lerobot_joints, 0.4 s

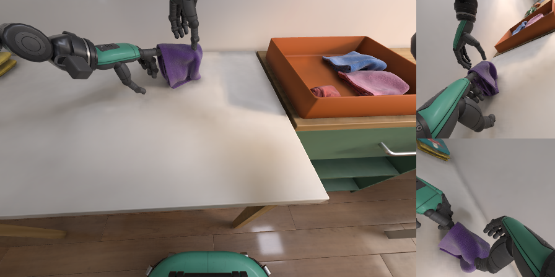R joints 129 13 -95 62 96 -55 13, 713 61 917, 9 6 -99, 77 63 11, 59, tips 14 10 124, 21 84 125, 4 84 125, -12 84 122, -27 84 109. L joints -19 122 34 112 119 -14 -10, 623 168 840, 26 -23 -94, -71 61 -35, 75, tips 15 -19 124, 27 -144 97, 4 -74 125, -13 -75 122, -28 -77 109. Torso joints 80. Base. Head 0 32. Camera 246 0 1084, 59 0 -81, 0 -100 0
{"right_j1.pos": 129.1, "right_j2.pos": 12.8, "right_j3.pos": -95.1, "right_j4.pos": 62.4, "right_j5.pos": 96.2, "right_j6.pos": -54.6, "right_j7.pos": 13.2, "right_grip.pos": 62, "right_thumb_x.pos": 14.5, "right_thumb_y.pos": 9.6, "right_thumb_z.pos": 124.4, "right_index_x.pos": 21.0, "right_index_y.pos": 83.9, "right_index_z.pos": 125.4, "right_middle_x.pos": 4.2, "right_middle_y.pos": 83.9, "right_middle_z.pos": 125.5, "right_ring_x.pos": -12.4, "right_ring_y.pos": 84.2, "right_ring_z.pos": 121.5, "right_little_x.pos": -26.8, "right_little_y.pos": 83.7, "right_little_z.pos": 109.0, "left_j1.pos": -18.8, "left_j2.pos": 122.2, "left_j3.pos": 33.5, "left_j4.pos": 111.5, "left_j5.pos": 118.7, "left_j6.pos": -14.0, "left_j7.pos": -10.3, "left_grip.pos": 78, "left_thumb_x.pos": 14.9, "left_thumb_y.pos": -19.3, "left_thumb_z.pos": 124.2, "left_index_x.pos": 26.6, "left_index_y.pos": -143.7, "left_index_z.pos": 96.8, "left_middle_x.pos": 4.1, "left_middle_y.pos": -74.4, "left_middle_z.pos": 125.2, "left_ring_x.pos": -12.8, "left_ring_y.pos": -74.6, "left_ring_z.pos": 121.7, "left_little_x.pos": -27.8, "left_little_y.pos": -76.9, "left_little_z.pos": 109.2, "t1.pos": 79.6, "forward.pos": 0.0, "left.pos": 0.0, "turn_left.pos": 0.0, "pan.pos": -0.1, "tilt.pos": 32.0}

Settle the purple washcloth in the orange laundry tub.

{"right_j1.pos": 129.5, "right_j2.pos": 14.7, "right_j3.pos": -95.2, "right_j4.pos": 67.3, "right_j5.pos": 94.5, "right_j6.pos": -52.9, "right_j7.pos": 15.7, "right_grip.pos": 63, "right_thumb_x.pos": 14.6, "right_thumb_y.pos": 8.8, "right_thumb_z.pos": 124.4, "right_index_x.pos": 20.9, "right_index_y.pos": 84.4, "right_index_z.pos": 125.3, "right_middle_x.pos": 4.2, "right_middle_y.pos": 84.4, "right_middle_z.pos": 125.5, "right_ring_x.pos": -12.4, "right_ring_y.pos": 84.7, "right_ring_z.pos": 121.5, "right_little_x.pos": -27.1, "right_little_y.pos": 87.2, "right_little_z.pos": 109.0, "left_j1.pos": -18.8, "left_j2.pos": 122.2, "left_j3.pos": 33.6, "left_j4.pos": 111.5, "left_j5.pos": 118.7, "left_j6.pos": -14.0, "left_j7.pos": -10.4, "left_grip.pos": 78, "left_thumb_x.pos": 14.9, "left_thumb_y.pos": -19.4, "left_thumb_z.pos": 124.2, "left_index_x.pos": 26.6, "left_index_y.pos": -143.2, "left_index_z.pos": 97.2, "left_middle_x.pos": 3.8, "left_middle_y.pos": -75.0, "left_middle_z.pos": 125.2, "left_ring_x.pos": -12.8, "left_ring_y.pos": -74.6, "left_ring_z.pos": 121.7, "left_little_x.pos": -27.7, "left_little_y.pos": -76.5, "left_little_z.pos": 109.1, "t1.pos": 79.6, "forward.pos": 0.0, "left.pos": 0.0, "turn_left.pos": 0.0, "pan.pos": 0.0, "tilt.pos": 32.0}
